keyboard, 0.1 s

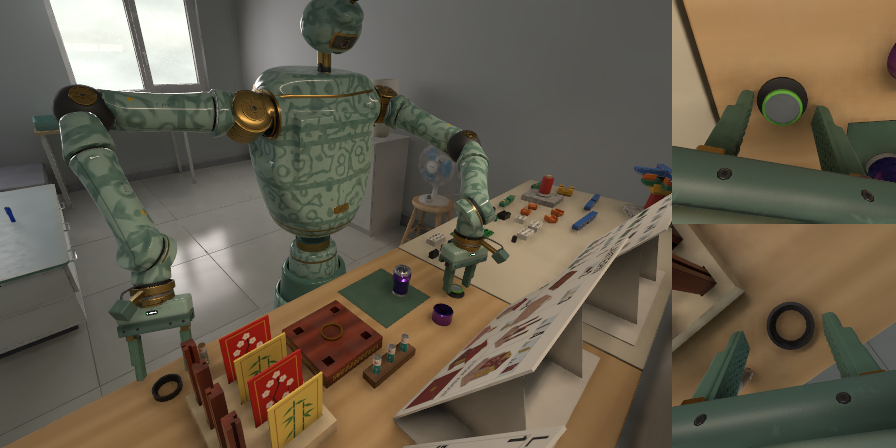R -301 483 394, 12 91 -39, -96 2 -26, 67. L 316 507 666, -1 100 1, -92 -1 -39, 53. Base. Camera 533, 0 45 89, 100 -1 0

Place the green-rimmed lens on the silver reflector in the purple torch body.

L> f1 x40
